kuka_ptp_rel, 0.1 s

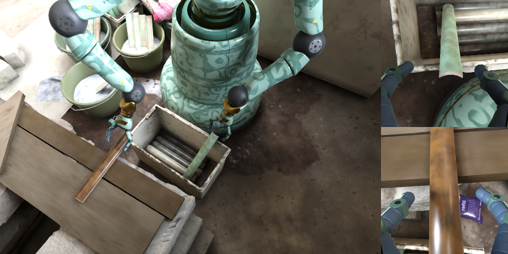R joints 42 77 -85 106 -15 -64 -133, 341 -420 368, 55 -54 -64, -70 -71 0, 54, tips 0 -32 96, 0 33 97. L joints 55 12 -96 78 -157 41 -57, 338 -89 269, 19 -41 -89, -84 -54 7, 53, tips 0 32 97, 0 -32 97. Torso joints 12. Camera 753 -265 1136, -47 9 -88, 25 97 -3

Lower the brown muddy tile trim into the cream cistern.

R: PTP_REL {A1 0.12, A2 -0.91, A3 0.12, A4 -2.01, A5 -0.04, A6 1.13, A7 0.08}
R: GRIP(53.7)
L: PTP_REL {A1 1.76, A2 4.06, A3 -0.01, A4 5.49, A5 0.12, A6 -0.73, A7 -1.32}
L: GRIP(53.4)
